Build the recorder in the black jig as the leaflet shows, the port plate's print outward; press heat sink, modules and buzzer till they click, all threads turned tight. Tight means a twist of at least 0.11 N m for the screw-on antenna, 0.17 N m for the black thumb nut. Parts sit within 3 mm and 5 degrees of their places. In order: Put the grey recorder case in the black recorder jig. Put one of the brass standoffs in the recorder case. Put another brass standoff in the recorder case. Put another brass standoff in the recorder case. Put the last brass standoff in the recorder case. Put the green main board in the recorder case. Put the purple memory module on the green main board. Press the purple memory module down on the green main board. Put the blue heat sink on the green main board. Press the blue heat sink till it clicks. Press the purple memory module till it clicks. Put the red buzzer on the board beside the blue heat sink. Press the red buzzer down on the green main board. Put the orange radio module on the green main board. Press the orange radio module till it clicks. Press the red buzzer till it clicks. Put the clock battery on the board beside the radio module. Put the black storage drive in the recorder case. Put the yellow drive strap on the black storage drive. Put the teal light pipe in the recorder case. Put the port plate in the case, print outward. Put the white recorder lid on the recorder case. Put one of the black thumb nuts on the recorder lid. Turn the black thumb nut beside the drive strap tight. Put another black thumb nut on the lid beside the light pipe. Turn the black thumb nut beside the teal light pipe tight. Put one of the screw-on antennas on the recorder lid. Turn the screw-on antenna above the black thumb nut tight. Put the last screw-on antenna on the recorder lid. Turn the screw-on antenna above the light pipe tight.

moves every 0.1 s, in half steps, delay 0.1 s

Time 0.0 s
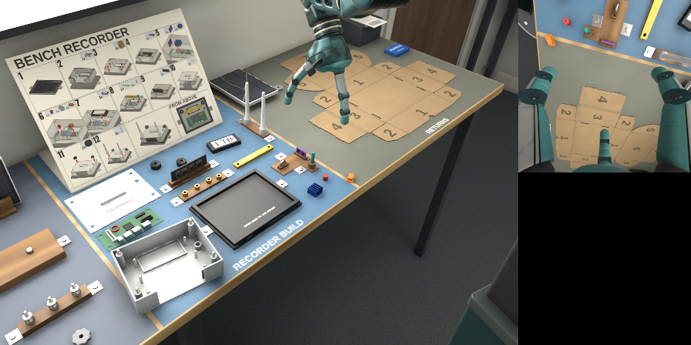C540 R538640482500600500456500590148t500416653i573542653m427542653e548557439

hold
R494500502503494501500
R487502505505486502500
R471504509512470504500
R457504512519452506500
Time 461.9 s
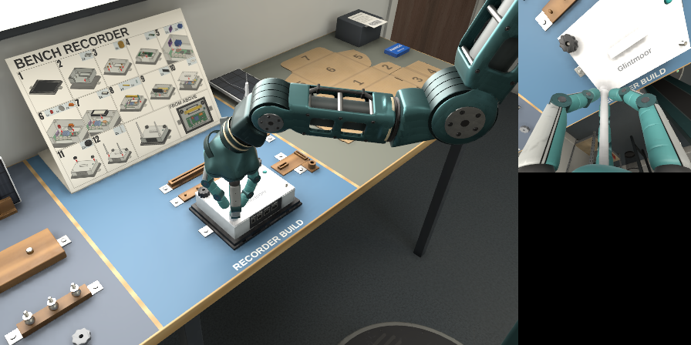C540 R488647402500600500593500464017t500483652i514508652m486508653e571586391

Rt500505500i497498500m504498500
Rm505497500
Rt500505500i496498500
Rt500500499i496498501m505497500
Rt500500499i496498500m501500499
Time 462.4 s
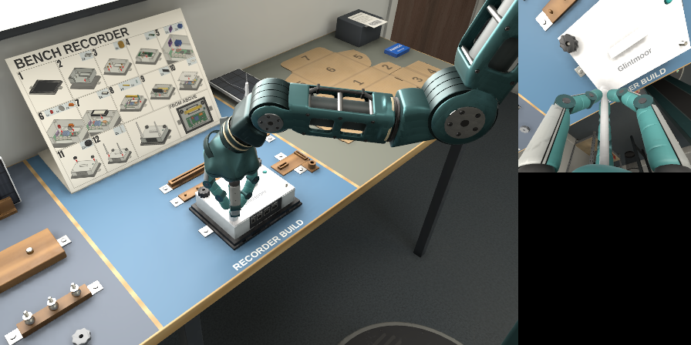C540 R488647402500600500593500464009t500487653i511507652m489506653e571586391

Rt500505498i496498498m505497497
R500502500t500510496i491495493m511494493
Rt500511496i490494493m512493493
R500500500500514500500t500509496
R502500500500552500500
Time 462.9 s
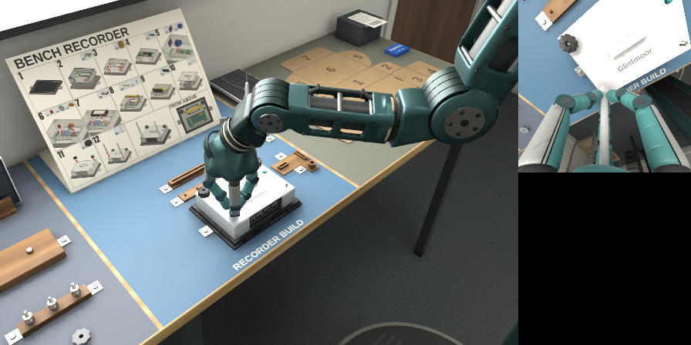C540 R488647402500600500593500464006t500489652i510506652m490506652e571586391

R502502498500586498500
R500502498500606498500
R500502498500614500500t500510495i489494493m512493493
R500500498502616500500t500511495i488493493m513492492
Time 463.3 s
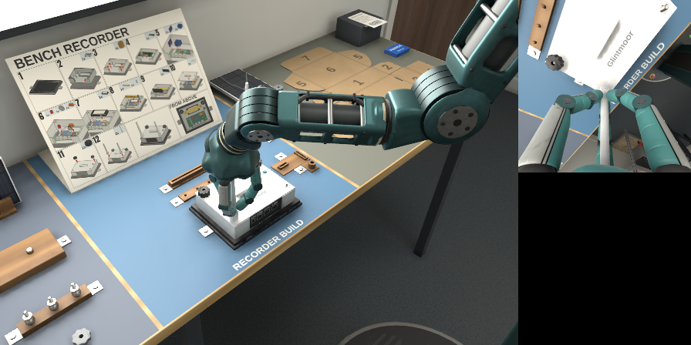C540 R488648402500600499564499423006t500488652i510506652m491505652e565584389

R500500498502618500500t500512494i486492491m515491491
R500502498500620498500
R500502498500620498500
R500502498500618498500m514491491
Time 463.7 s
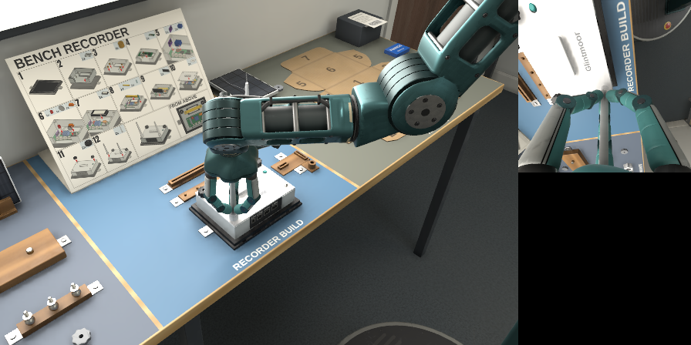C540 R488648402499600500487500401005t500489652i510506652m491505652e551578387

R500502498500616498500
R500502498498616500500
R500502500498618500500
R500502500498618500500
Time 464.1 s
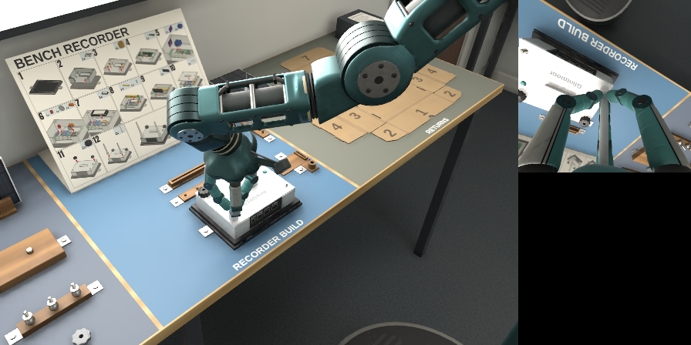C540 R488648402500600501418500442005t500489652i510506651m491505652e536568390

R500502500500618500500
R500502498500618500500
R500502498498618500500
R500502500498618502500
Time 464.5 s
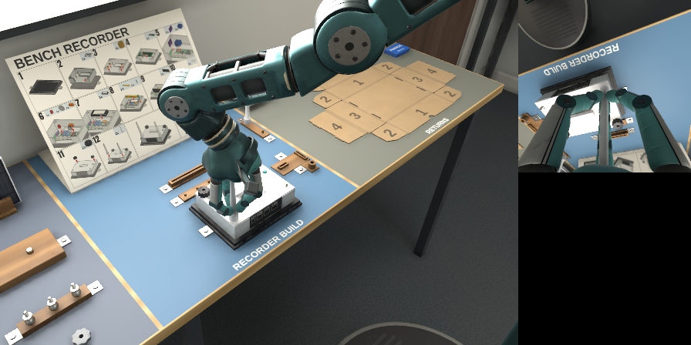C540 R488648402500600501402500521005t500489652i510506651m491505652e530561398

R500502500500618502500
R500502500500618502500
R500502500500618502500
R500502500500618502500
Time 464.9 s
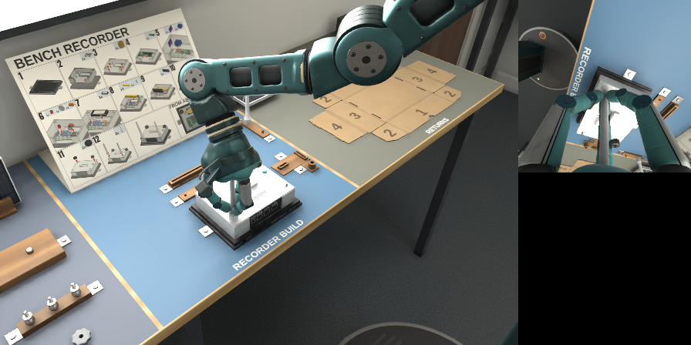C540 R488648402501600501450500586005t500489652i510506651m490505652e540570402

R500502500500618502500
R500502498500618502500
R500502498502618504500
R500502500502618504500
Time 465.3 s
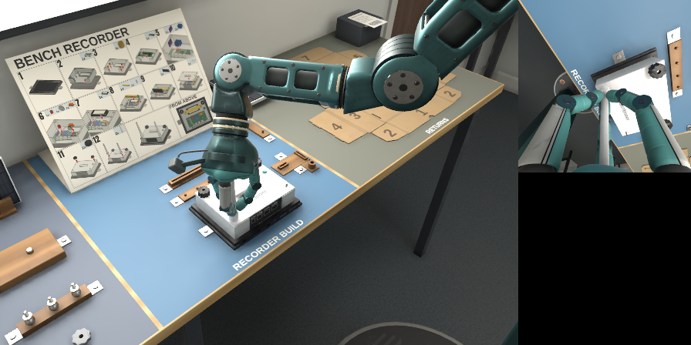C540 R488648402502600500530500595005t500489652i510506651m491505652e555579400

R500502500502618502500
R500502500502614502500
R500502500502608502500
R500502498502574504500
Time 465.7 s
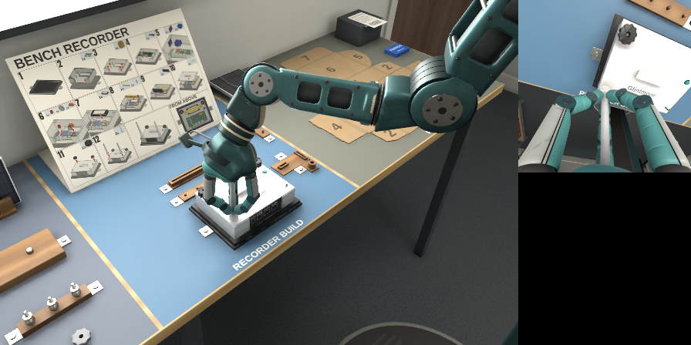C540 R488648402502600499590499544005t500489652i510506652m491505652e567585395

hold
R500500500502506502500
hold
Rt500510495i488493493m512492493
